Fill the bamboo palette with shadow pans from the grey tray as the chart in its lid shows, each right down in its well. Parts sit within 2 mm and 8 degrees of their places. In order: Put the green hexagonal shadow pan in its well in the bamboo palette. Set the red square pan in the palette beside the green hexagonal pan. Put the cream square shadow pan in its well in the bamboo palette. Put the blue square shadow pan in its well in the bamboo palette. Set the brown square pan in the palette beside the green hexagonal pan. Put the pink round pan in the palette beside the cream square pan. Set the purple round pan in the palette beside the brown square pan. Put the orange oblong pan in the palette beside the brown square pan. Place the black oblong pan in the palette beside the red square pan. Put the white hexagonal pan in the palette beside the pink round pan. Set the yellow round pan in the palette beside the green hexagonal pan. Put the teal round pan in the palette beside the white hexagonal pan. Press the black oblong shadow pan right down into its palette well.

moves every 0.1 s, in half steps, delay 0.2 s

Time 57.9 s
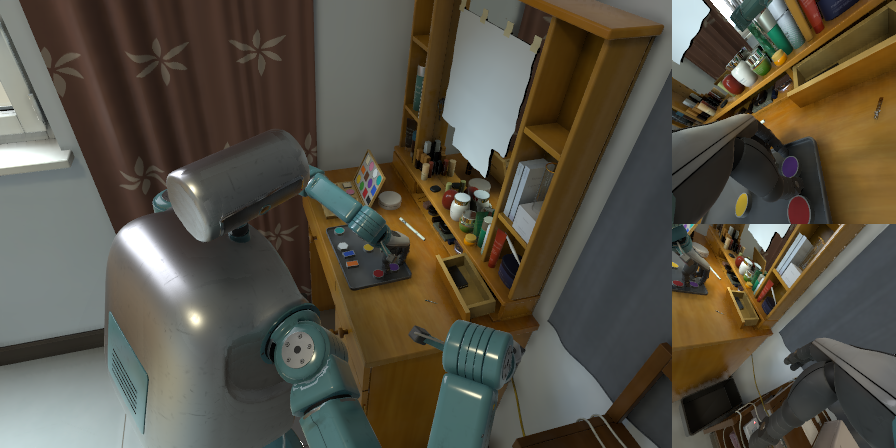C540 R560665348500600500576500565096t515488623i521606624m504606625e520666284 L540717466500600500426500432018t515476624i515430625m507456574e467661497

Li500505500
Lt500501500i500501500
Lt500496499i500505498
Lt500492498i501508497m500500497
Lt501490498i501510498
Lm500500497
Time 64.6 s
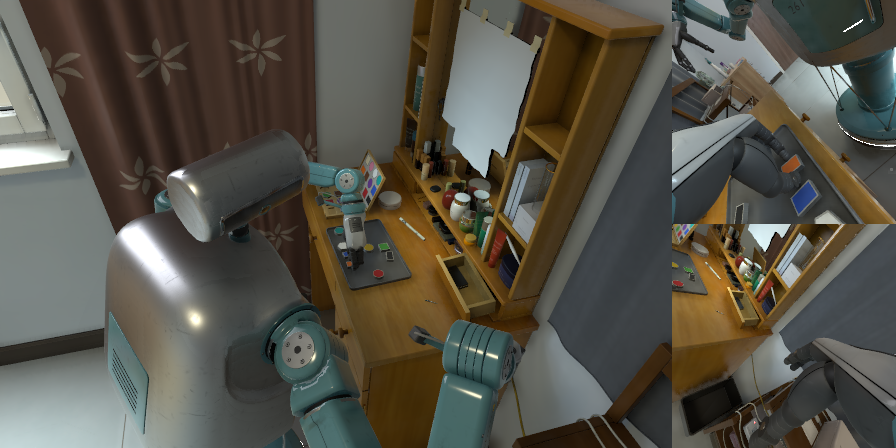C540 R560665348500600500576500565096t515488623i521606624m504606625e520666284 L512717469500600500478500598010t515471624i515434625m506457573e442667513

L500500500
Lt500501500i500498500
Lt500494500i500505500
hold
Lt500494500
Lt500499500
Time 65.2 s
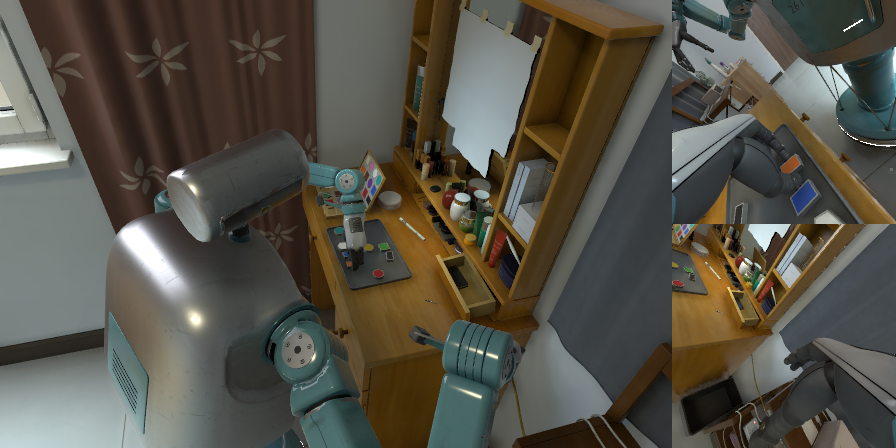C540 R560665348500600500576500565096t515488623i521606624m504606625e520666284 L512717469500600500478500598009t515471625i516436626m506457574e442667513

Lt500496498i500506498
Lt500492497i501510497m500500497
Lt501489496i502511496
Lt501489497m500500497
L500494500m500500497
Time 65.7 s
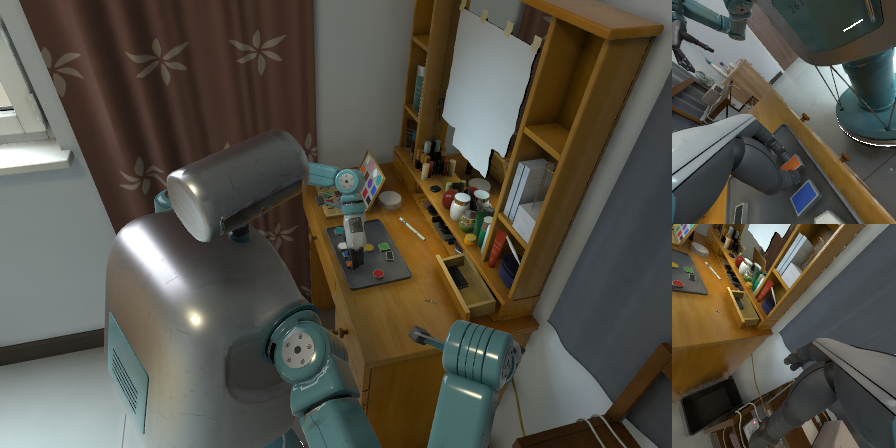C540 R560665348500600500576500565096t515488623i521606624m504606625e520666284 L512717469500600500478500598006t515468624i515439625m506457572e442667513

L500480500m500500497
L499466513500492500500m500500497
L495458536500478500500
L491462557498468500500m500500497e457474519
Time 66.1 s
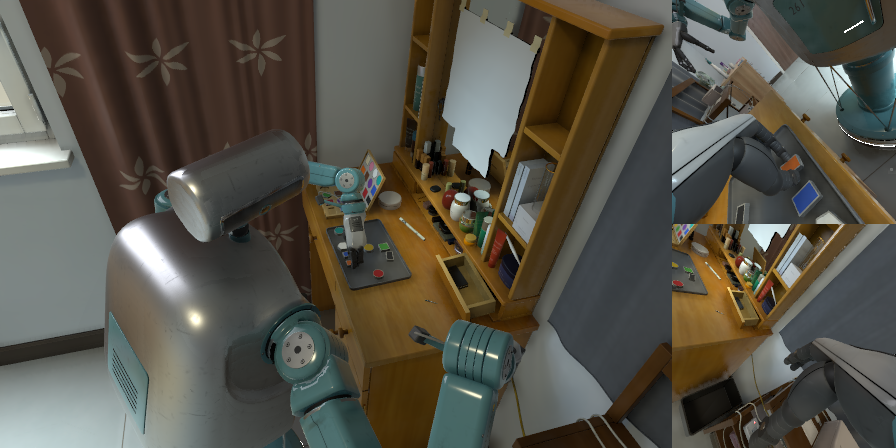C540 R560665348500600500576500565096t515488623i521606624m504606625e520666284 L512714469500600500477500597006t515468624i516439625m507456569e441666514

L490474570498464500500
L491484575500464500500
L490490578502462500500m500500497
L490494578500462500500
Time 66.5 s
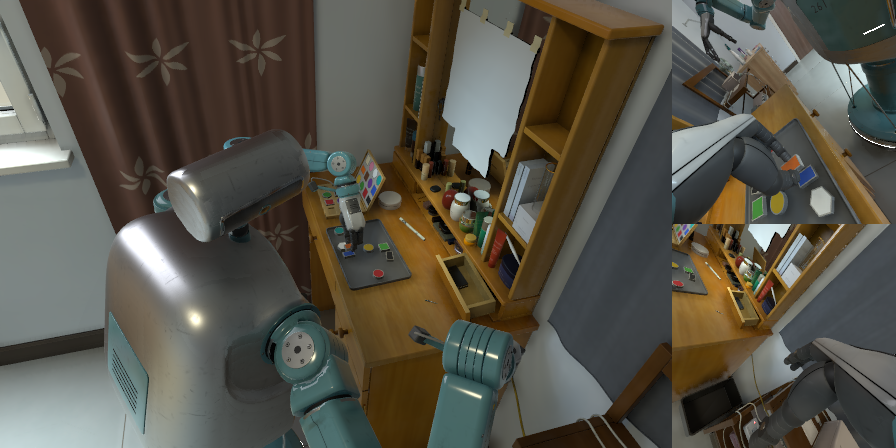C540 R560665348500600500576500565096t515488623i521606624m504606625e520666284 L510707481500600500456500590006t515468624i516439625m507456566e432662518

L490498578500464500500
L490500578500464500500m500499499
L490500578500462500500e464490505
L490500578500462500500
